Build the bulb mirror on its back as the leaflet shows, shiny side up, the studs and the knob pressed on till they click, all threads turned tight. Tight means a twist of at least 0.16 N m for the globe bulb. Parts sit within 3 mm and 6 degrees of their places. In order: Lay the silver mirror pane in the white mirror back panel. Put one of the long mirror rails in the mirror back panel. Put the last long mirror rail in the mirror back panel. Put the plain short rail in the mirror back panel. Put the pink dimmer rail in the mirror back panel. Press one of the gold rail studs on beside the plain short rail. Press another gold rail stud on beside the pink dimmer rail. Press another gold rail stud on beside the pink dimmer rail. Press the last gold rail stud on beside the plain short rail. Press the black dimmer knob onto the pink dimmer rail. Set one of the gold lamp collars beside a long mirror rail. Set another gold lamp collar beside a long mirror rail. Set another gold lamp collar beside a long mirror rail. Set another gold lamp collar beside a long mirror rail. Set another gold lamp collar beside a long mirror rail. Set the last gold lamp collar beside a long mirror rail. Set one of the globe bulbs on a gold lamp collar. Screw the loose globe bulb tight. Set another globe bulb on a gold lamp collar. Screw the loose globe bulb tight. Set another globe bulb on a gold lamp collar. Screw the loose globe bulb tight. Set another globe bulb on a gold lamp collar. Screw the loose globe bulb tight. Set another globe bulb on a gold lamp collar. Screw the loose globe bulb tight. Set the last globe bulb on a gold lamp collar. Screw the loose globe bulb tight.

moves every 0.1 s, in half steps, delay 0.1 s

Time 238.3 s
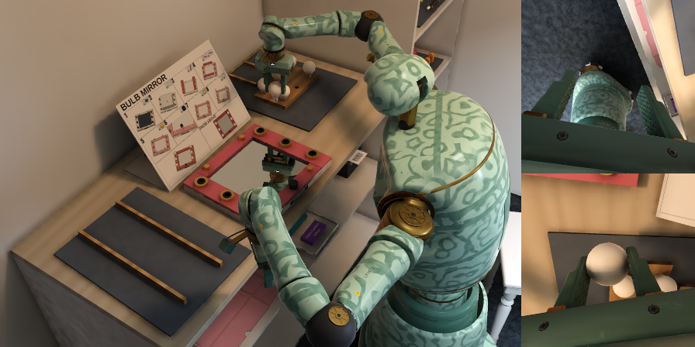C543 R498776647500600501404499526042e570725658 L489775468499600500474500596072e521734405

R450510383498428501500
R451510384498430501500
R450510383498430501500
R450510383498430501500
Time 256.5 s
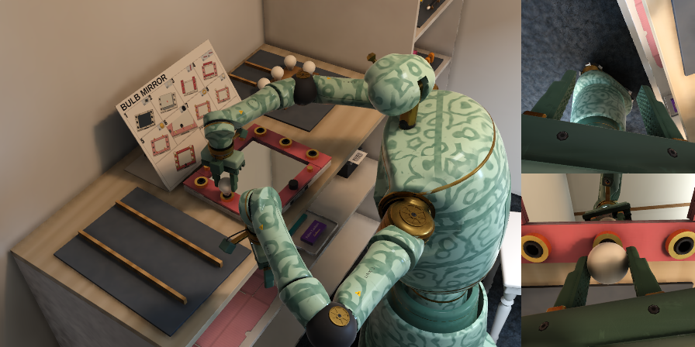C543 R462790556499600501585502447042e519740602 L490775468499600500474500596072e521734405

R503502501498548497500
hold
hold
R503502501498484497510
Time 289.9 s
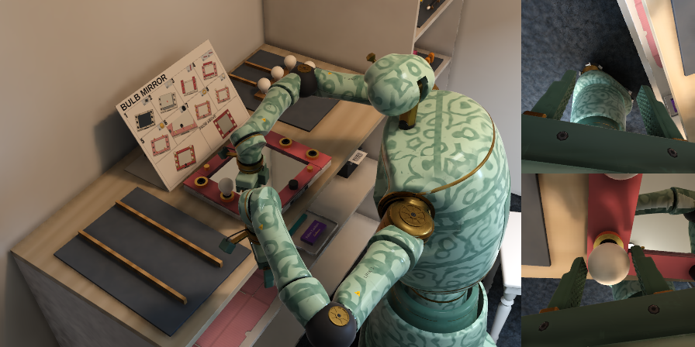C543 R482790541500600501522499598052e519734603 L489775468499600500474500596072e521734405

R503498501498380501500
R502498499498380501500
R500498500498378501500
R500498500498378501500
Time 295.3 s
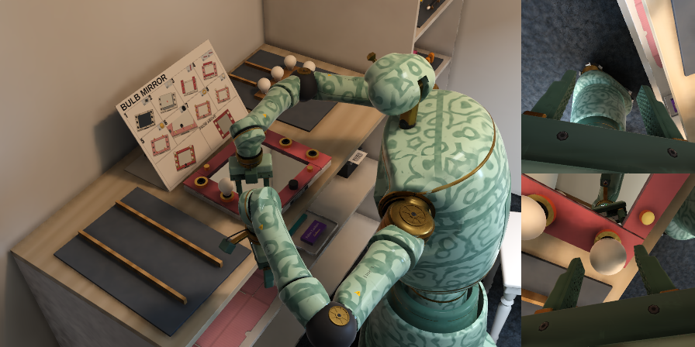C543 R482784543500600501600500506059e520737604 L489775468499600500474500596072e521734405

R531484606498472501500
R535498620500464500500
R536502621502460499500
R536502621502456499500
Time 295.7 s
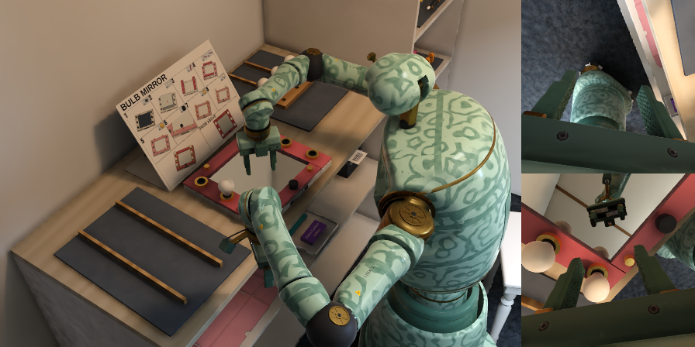C543 R488779563500600500597500525059e528733624 L489775468499600500474500596072e521734405

R537504623502452499500
R537504623500450500500
R537502623500448500500
R537502623502444499500
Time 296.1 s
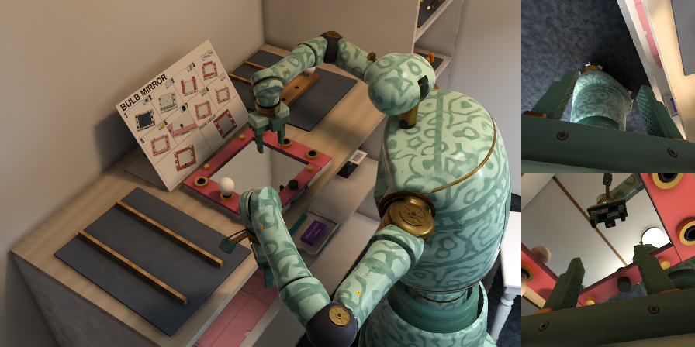C543 R495780589500600500583500556059e543732643 L489775468499600500474500596072e521734404

R537502623502442499500
R537504623500442500500
R536504621501442502500
R537504623503442501500
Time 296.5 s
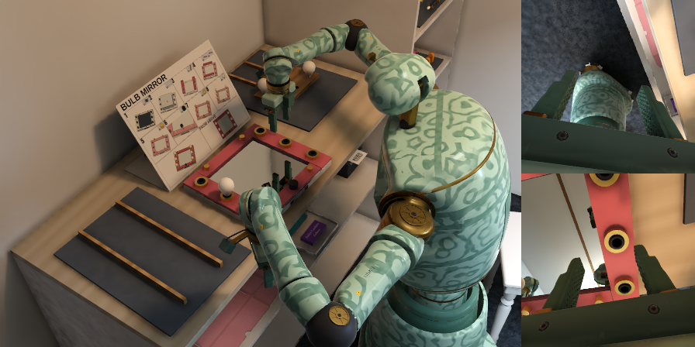C543 R503780615500600500553500585059e563731656 L489775468499600500474500596072e521734404

R537504623503442501500
R537502623500442500500
R536502624500442500500
R537504623503442501500
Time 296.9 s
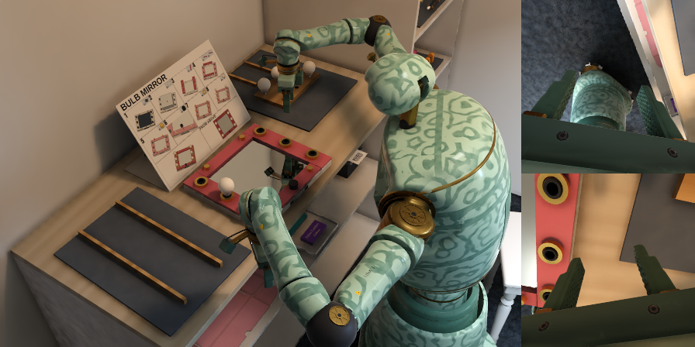C543 R510781641499600500513500599059e580732662 L490775468499600500474500596072e521734404

R536504621503444501500
R537502623503448501500
R538504625503450501500
R537504623503452501500
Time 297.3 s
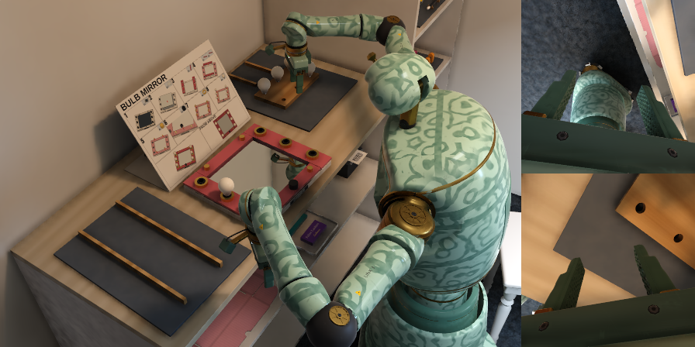C543 R517782667499600500472500596059e590734663 L490775468499600500474500596072e521734404

R535504620502456499500
R536502617502462499500
R533502609503468501500
R528502589503476501500
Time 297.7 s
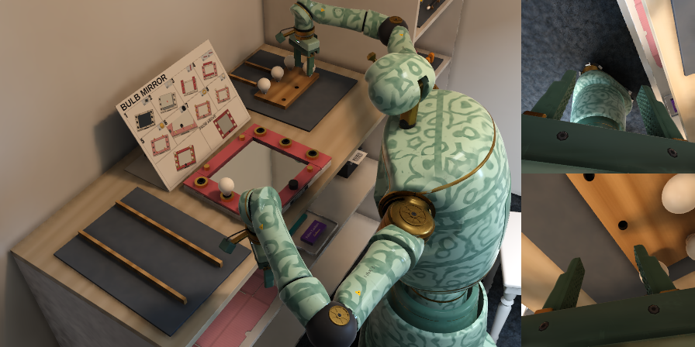C543 R525782692499600500443500582059e591734663 L489775468499600500474500596072e521734405

R520502565503482501500
R512502545503488501500
R509500530502494499500
R508500524502496499500
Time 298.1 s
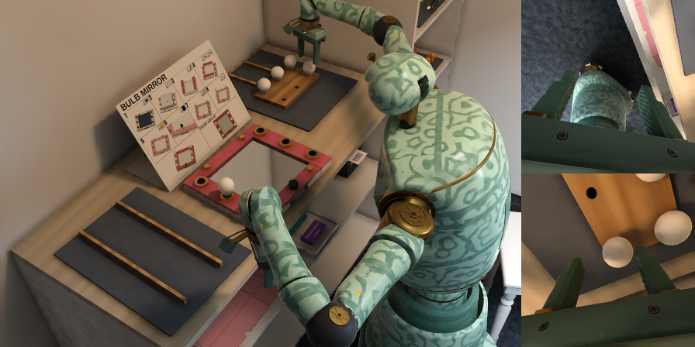C543 R529783707499600500432499573059e587734663 L490775468499600500474500596072e521734405

R507500519503496501500
R505500511
hold
hold
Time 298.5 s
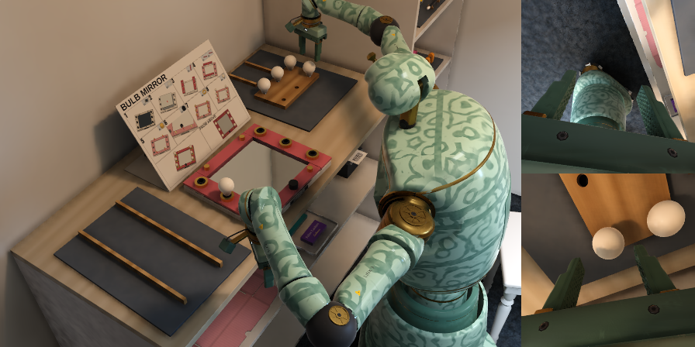C543 R530783711499600501430499571059e585733663 L490775468499600500474500596072e521734405

hold
R500512500499500498500
R499528498
R497540499499500498500
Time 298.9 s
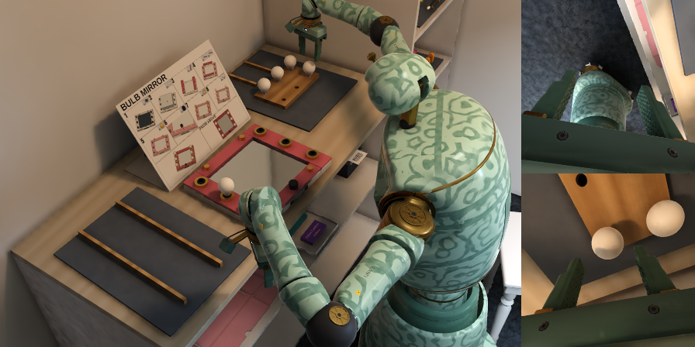C543 R530784711499600501430499571059e584734663 L490775468499600500474500596072e521734405

R499544498e497508502
R500540500
R500532500500500500500
R502524499
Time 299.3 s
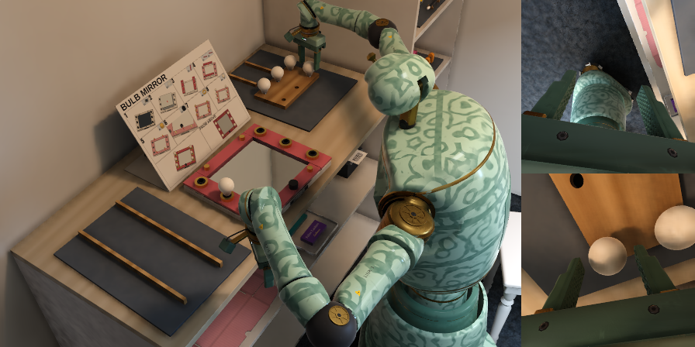C543 R530793711500600500430500571059e583736663 L490775468499600500474500596072e521734405

R502514499
R502504499
hold
R500500500
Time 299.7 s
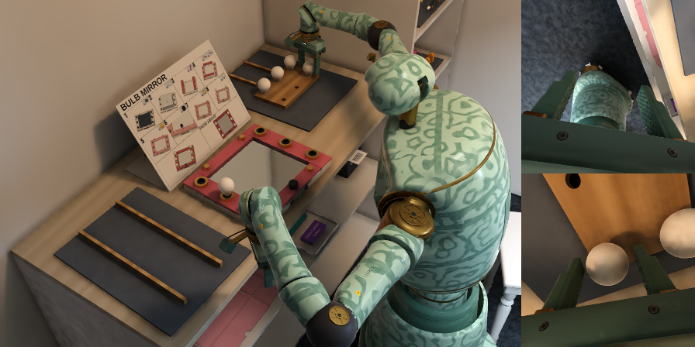C543 R530797711500600500430501571059e583737663 L490775468499600500474500596072e521734405

hold
R500498500500500500460
R502498499500500500460
R502498499500500500460
R503500501500500500490
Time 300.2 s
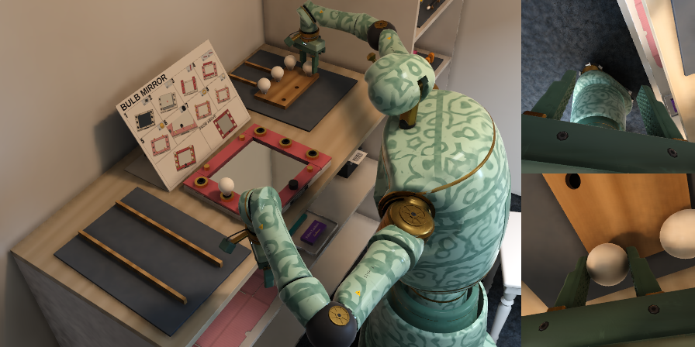C543 R530797711500600500430500571042e583737663 L490775468499600500474500596072e521734405

R501500502500500500490
R500500500500500500490
R500496500
R502482499
R502466496
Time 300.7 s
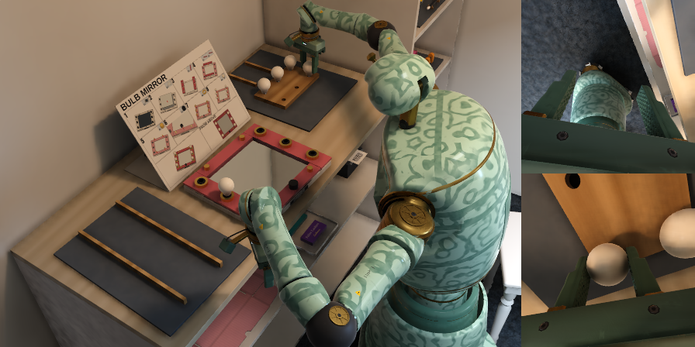C543 R530797711501600500430501571042e583737663 L490775468499600500474500596072e521734405

R500448481500494500500
R498442459500484500500
R496458427500466500500
R493480398500450500500
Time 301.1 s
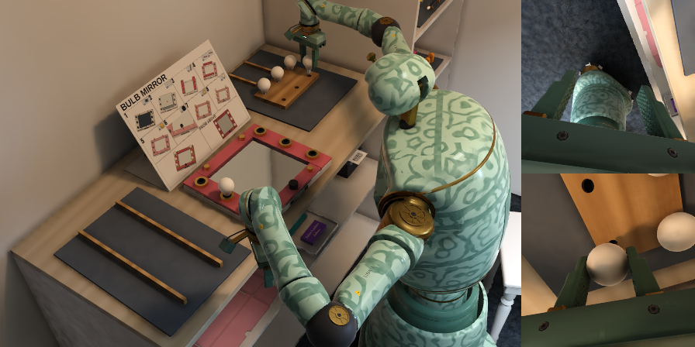C543 R529787707500600500426500567042e587734663 L489775468499600500474500596072e521734405

R492492382497436499500
R493496379497426499500
R493498379497418499500
R493498379497412499500
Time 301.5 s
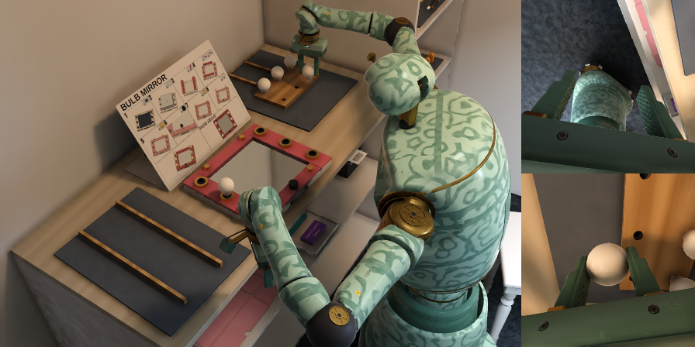C543 R528784684500600501404500529042e597736664 L489775468499600500474500596072e521734405

R491498378497408499500
R491498378497406499500
R493498379498404501500
R491498378498404501500e472482501
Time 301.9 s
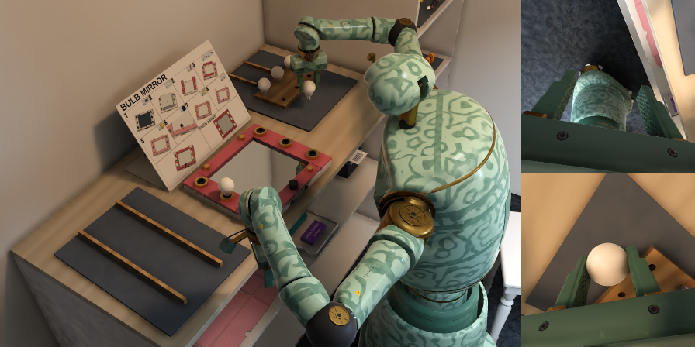C543 R526784659500600501407500464042e598736664 L490775468499600500474500596072e521734405

R491498378497408499500e461476498
R491498378497410499500e448472497
R491500378497414499500e439472493
R490498379497420499500e432468486
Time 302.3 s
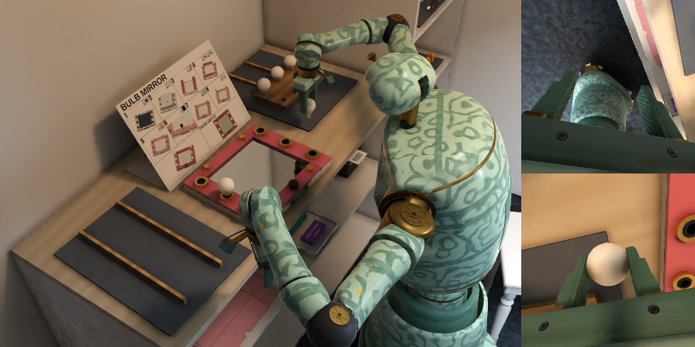C543 R525784633500600501451501413042e590732663 L490775468499600500474500596072e521734405

R492498387497434499500e427468482
R493498396497446499500
R497500419496462500500
R496500441497474502500
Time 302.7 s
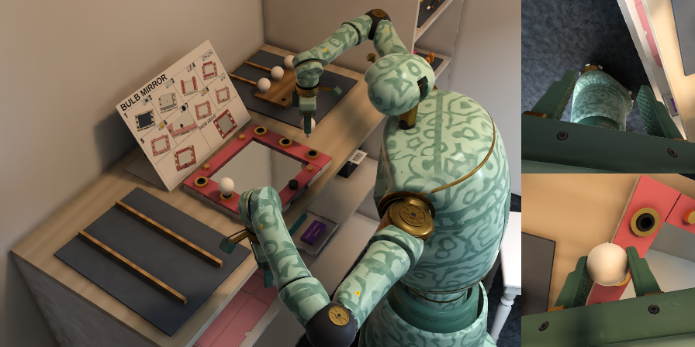C543 R523784609500600501498501400042e575725659 L489775468499600500474500596072e521734405

R498502463498486501500
R499502479
R500502493499498498500
hold
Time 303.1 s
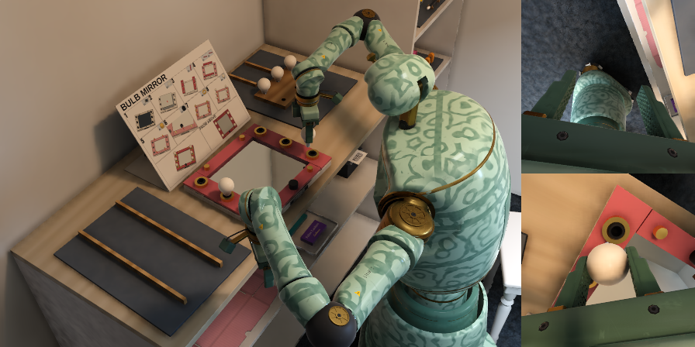C543 R523784601500600500510500401042e568723657 L489775468499600500474500596072e521734405

hold
hold
R509500492
R518504484501500502500
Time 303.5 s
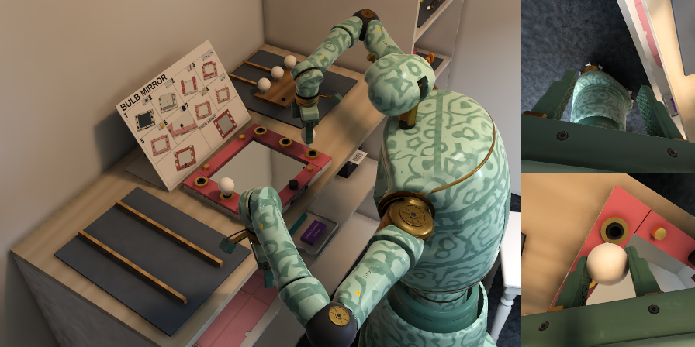C543 R523784600500600500511500401042e568724657 L489775468499600500474500596072e521734405

R518510484
R512516490
R507518496
R503518498
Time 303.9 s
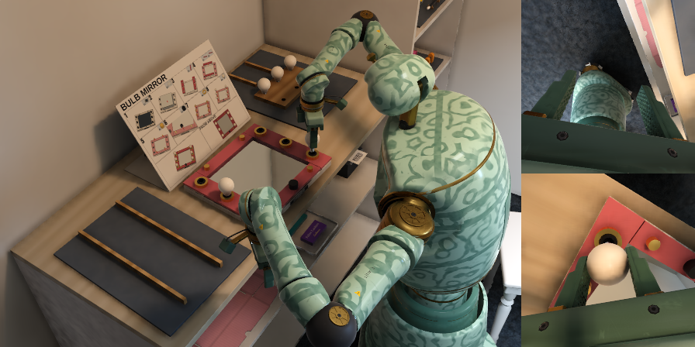C543 R526787598500600500511500401042e567724657 L490775468499600500474500596072e521734405

R502514499
R500510500
hold
hold
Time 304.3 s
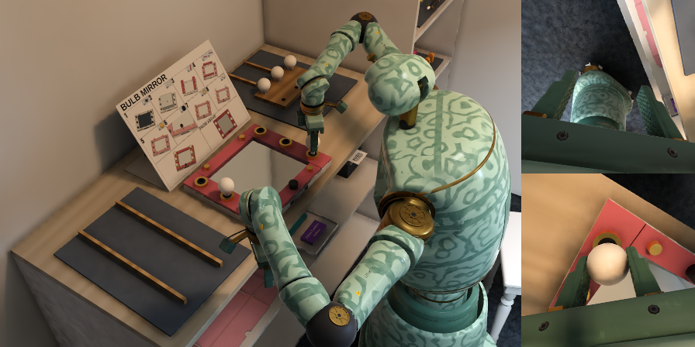C543 R526789597500600500511500401042e567726657 L490775468499600500474500596072e521734405

hold
R500504500500550500500
R500504500500600500500
R500504500500620500500
R500504500502622499500
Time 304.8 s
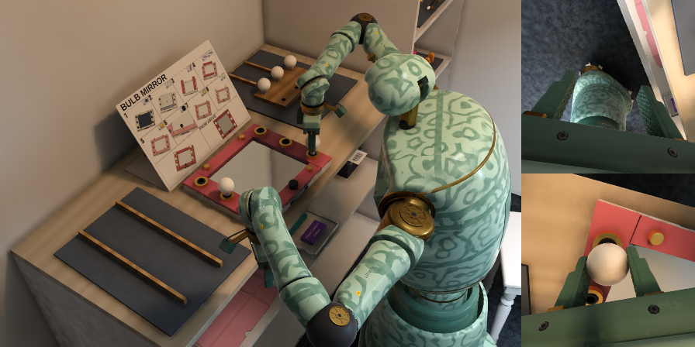C543 R526789597500600500476500403042e567727657 L490775468499600500474500596072e521734405

R500504500502622499500e496510500
R501504502502622499500
R501504502502622499500
R500504500501622497500
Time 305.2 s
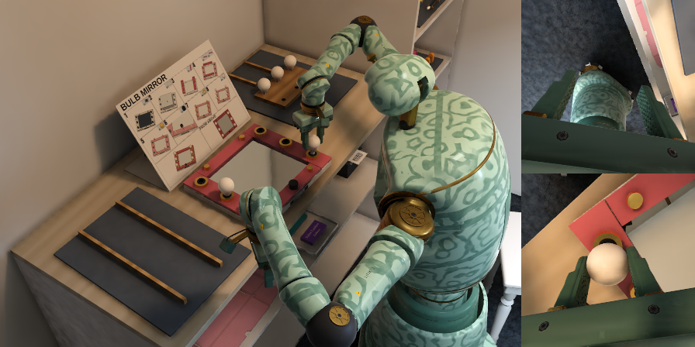C543 R526789597499600500409499458042e567730658 L490775468499600500474500596072e521734405

R500504500501624497500
R500504500501624497500
R500504500500622496500
R500504500500622496500
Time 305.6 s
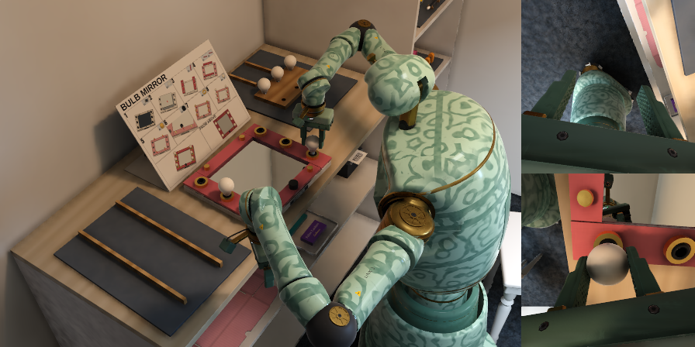C543 R526790597499600500411499545042e566733658 L490775468499600500474500596072e521734405

R500502500500624496500e497510499
R500502500500622496500
R500502500498622497500
R500502500499624498500
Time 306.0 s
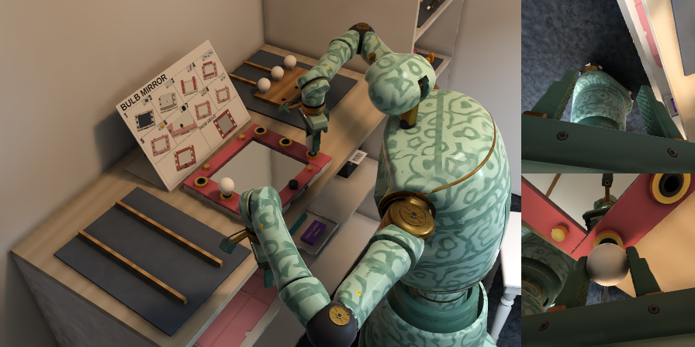C543 R526790597500600501479499598042e566736658 L490775468499600500474500596072e521734405

R501502502499622498500
R501502502499622498500
R501502502499622498500
R501502502500624500500
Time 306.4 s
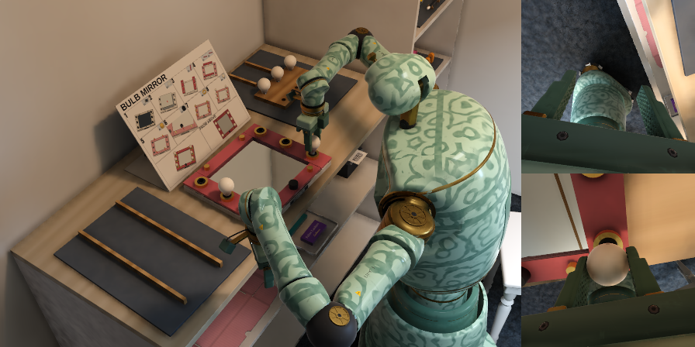C543 R526790597500600500563500578042e565740658 L490775468499600500474500596072e521734404

R501502502500624500500
R501502502500624500500e500516500
R501502502502622499500
R501502502501614497500
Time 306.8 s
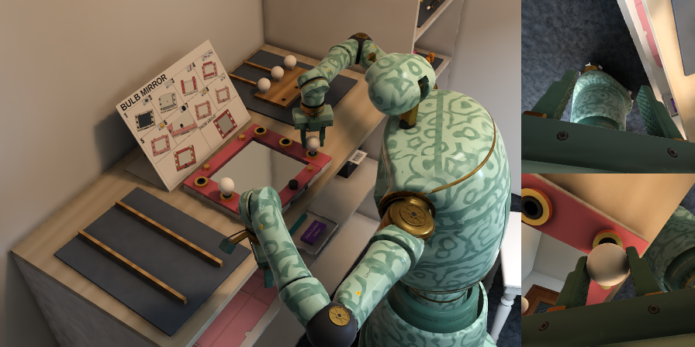C543 R526790597500600500600500498042e565744658 L490775468499600500474500596072e521734405

R501502502502572499500
R501502502500528500500
R501502502499506498500
hold
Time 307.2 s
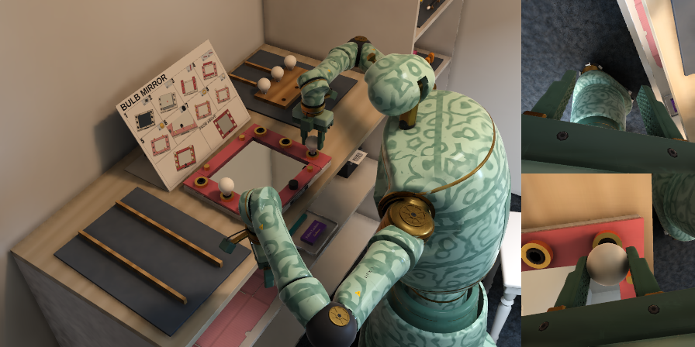C543 R526790597499600500585500447042e565747658 L490775468499600500474500596072e521734405

hold
R500500500500500500500
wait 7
R500500500500498500510
R501500502500484500500
R503502501500462500500
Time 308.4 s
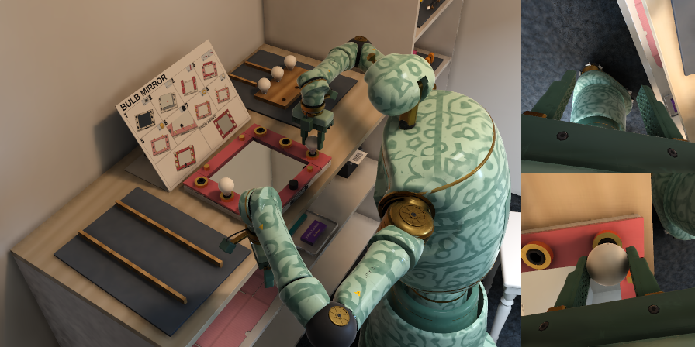C543 R526790597499600500585500447047e565747658 L490775468499600500474500596072e521734405

R503500501500426500500
R503500501500396500500
R500498500500382500500
R500498500498380501500
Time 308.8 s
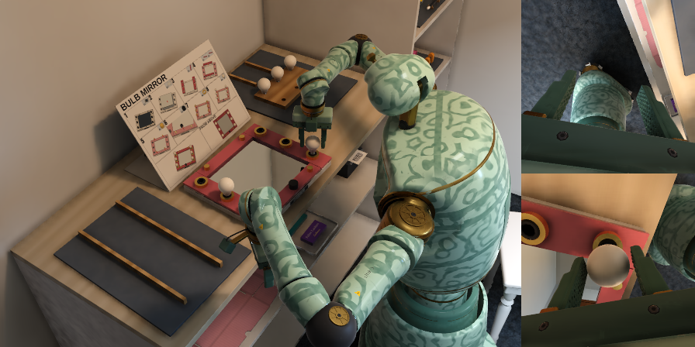C543 R526790597500600500600500494052e565745658 L490775468499600500474500596072e521734405

R502498499498380501500
R502500499498378501500
R502500499500378500500
R500498500498380501500
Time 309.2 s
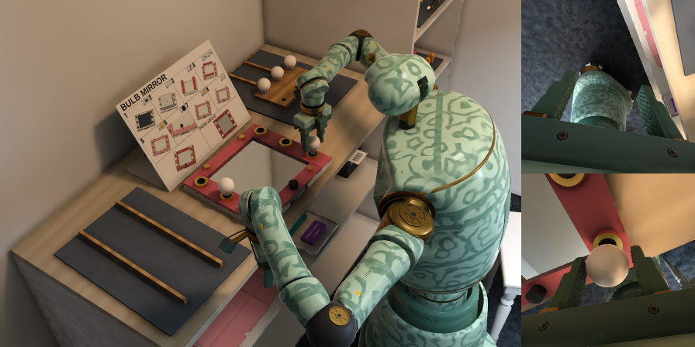C543 R526790597500600500566500575052e566741658 L490775468499600500474500596072e521734405

R500498500498378501500e503476501
R501498502498378501500
R500498500498380501500
R500498500498380501500
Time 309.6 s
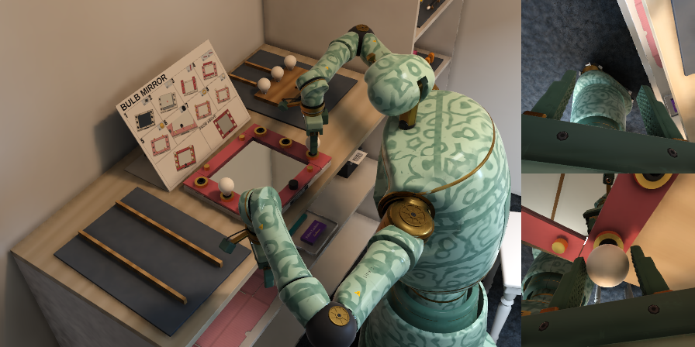C543 R526790597501600500483500598052e566737658 L490775468499600500474500596072e521734405

R500498500498378501500
R502498499499380503500
R500498500499378503500
R503500501500378500500
